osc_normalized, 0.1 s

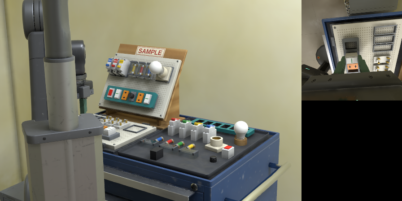R 559 -176 67, 0 0 -100, 54 -84 0, 35. Base. Camera -986 140 547, 90 -34 -26, -36 -93 -2

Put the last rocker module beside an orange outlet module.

[0.001, 0.000, -0.012, 0.000, 0.000, 0.000, 0.55, 0.000, 0.000, 0.000]
